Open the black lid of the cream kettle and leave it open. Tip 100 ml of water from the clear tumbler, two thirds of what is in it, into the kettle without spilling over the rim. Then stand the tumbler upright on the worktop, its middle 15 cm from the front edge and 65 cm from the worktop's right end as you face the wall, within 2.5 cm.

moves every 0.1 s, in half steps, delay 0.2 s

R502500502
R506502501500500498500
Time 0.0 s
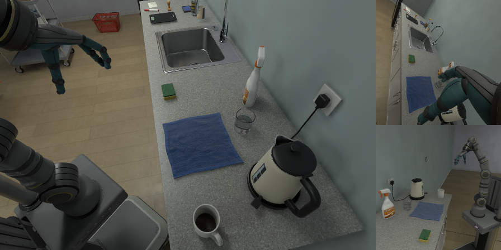C551 R449556330500600500561500579081t513490603i518589604m503590605e396576308

R513504502497500496500
R527510501495500493500t500503501i500498501m500499500
R543516502491500487500t500507502i500495501m500497500
R564524502488500480500t500501500i500498501m500499500
R584530502484500473500t500505501i500497501m500497500
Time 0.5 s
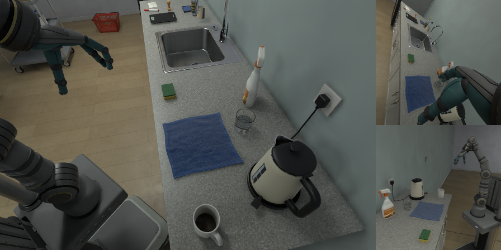C551 R450556330502600499561500579081t513490603i518589604m503589605e395576308

R600538503481500467500t500502500i500497500m500497500
R615544504480500461500t500503500m500495500
R623550502477500458500t500504500i500497500m500495500
R627552501477500456500t500504500i500497500m500495500
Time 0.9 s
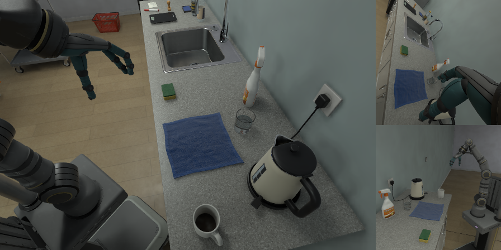C551 R462561330514599491561498579078t513495605i518584606m503586605e394576308

R627552501475500456500t500504500i500496500m500495500
R629552501475500456500t500504500m500495500
R629554501475500456500t500504500i500497500m500495500
R628556499475500456500t500504500i500497500m500495500
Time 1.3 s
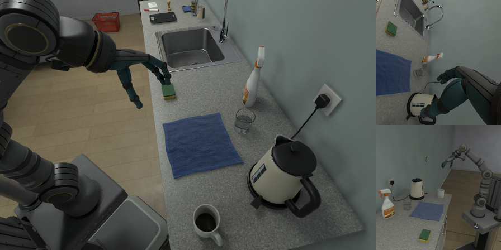C551 R483569330537591479560494580068t513500605i518580606m503581605e393576308

R626558499477500458500t500504500i500496500m500495500
R626558498477498458500t500504500i500496500m500495500
R626558498477498456500t500504500i500497500m500495500
R627560495475500456500t500504500i500497500m500495500
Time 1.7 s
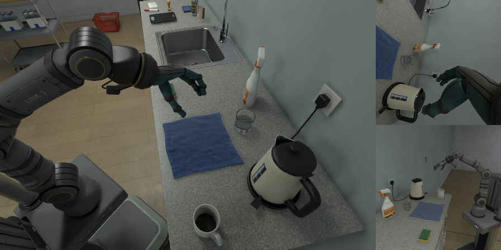C551 R504577330556576468558491581059t513504605i518576606m503575605e395576309

R627562495475500456500t500504500i500496500m500495500
R627564495475500456500t500504500
R627566495477500456500i500496500
R625568492477500456500t500501500i500500499
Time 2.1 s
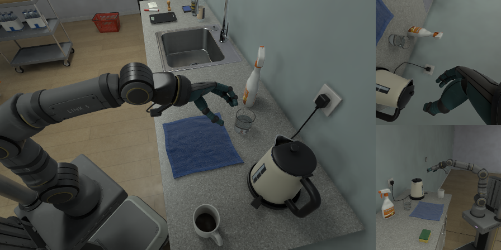C551 R525586329572556460555489583049t513508605i518572606m504569605e403576312

R618570489477500458500t500505500i500497500m500498500
R611570486478500462500t500501500m500499500
R595564485481500465500t500504500i500496500m500498500
R577558487486500470500t500499500i500499500m500501500
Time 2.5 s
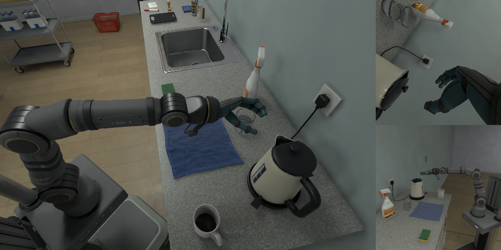C551 R545596328583531454552487585044t513511605i518569605m504567605e416579315

R555546489489500478500
R535534491493500483500
R520522496
R507512496497500495500
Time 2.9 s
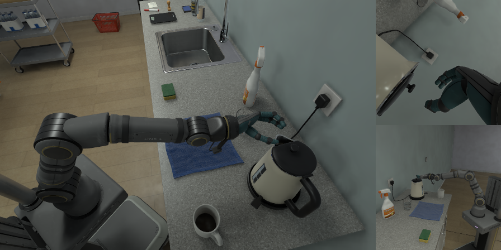C551 R559605326587512452549486586041t513513605i517566605m504566605e430585314

R504504499
hold
hold
hold
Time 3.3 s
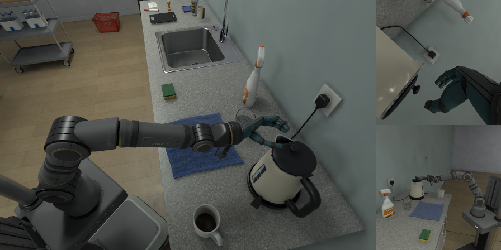C551 R562608325587507452549486586042t513512605i517566605m504567605e433587314

R506508499t500501500i500499500
R513516495t500502500i500498500m500497500
R525530491498500500500t500504500i500497500m500499500
R534536487t500502500m500498500
R536536485496500501500t500502500i500498500
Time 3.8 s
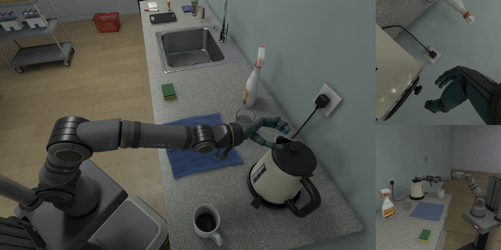C551 R563609325587507452549486586040t513513605i517565605m504566605e434588314

R534530485t500507499i500495499m500497499
R528520486t500501500i500499500m500499500
R522514487t500505499i500496500m500498500
R515506491t500498500i500501500
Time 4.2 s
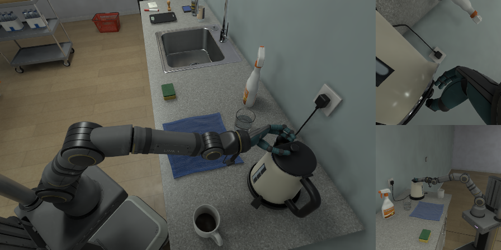C551 R569615322587506452549488586033t513517604i517561605m504564605e439592314

hold
hold
R500500502t500502500i500498500m500498500
Rt500508500i500491500m500492500
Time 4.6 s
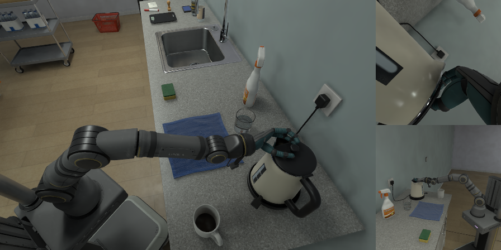C551 R571616321587506452549488586033t513517604i517562605m504562605e442594313

Rt500511500i500489500m500488500
Rt500502500i500499500m500499500
Rt500506499i500497499m500498499
Rt501510497i500496498m500498498
Rt501514496i500492498m500495498
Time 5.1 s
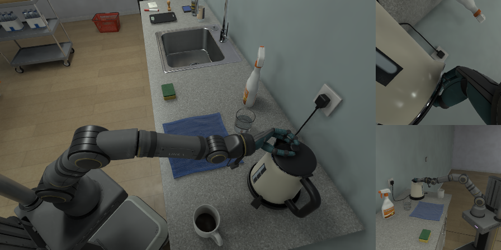C551 R571616321587506452549488586019t513524604i517554605m504556605e442594313

R500496500504500499500t500507498i500496499m500497499
R500492500511500502500
R502482498519500504500m500496500
R501474494528500507500t500506498m500496499
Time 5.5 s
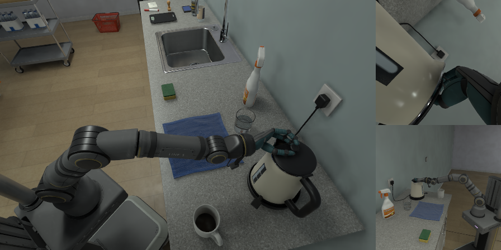C551 R571616321587507452549487586014t514527604i518551604m503555605e442594313

R502466489538500509500t500508498i500497499
R504468487545500511500t499505499i500499500
R505464483547500511500t499506499i500498500
R504466481549500513500
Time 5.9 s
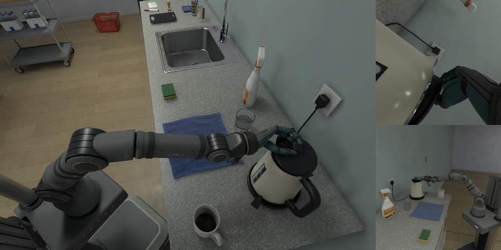C551 R571613320587518454550475583012t514528603i518551604m503555605e441594311

R506466478549500513500
R506468476549500513500t498507498i500497499m501495499
R507470474549500511500t498509497i500496499
R507472472549500511500t499510497
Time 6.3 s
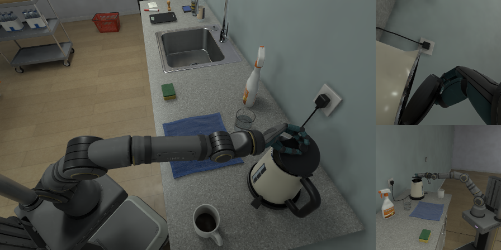C551 R572608317585536461552457574012t514528604i518550604m503555605e441594306

R508474468549500511500t499511497i499496499m500494498
R508476468549500513500i499495499
R508478466549500513500t498511496i499495498
R509482466549500513500m500493497
